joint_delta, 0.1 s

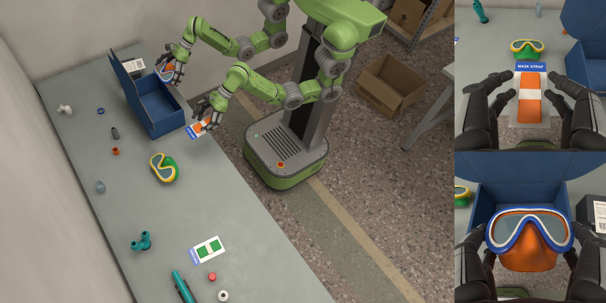R joints 8 -10 78 70 47 -120 125, 614 -250 184, 66 1 -75, 1 -100 0, 126, tips 19 -73 146, 18 70 146, -18 52 148, -18 -63 150. L joints -17 -8 82 61 26 -114 140, 626 79 196, 68 0 -73, 0 -100 0, 55, tips 18 36 147, 18 -35 147, -18 -33 150, -18 34 150. Torso joints 540. Base. Camera 1030 889 1378, -30 -45 -84, -84 54 1

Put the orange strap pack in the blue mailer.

R500500500500500500500498t500502500i500498501m500487501r500513503 L500499500500501500500501t500500500i500500500m500508499r500492499 B498445499
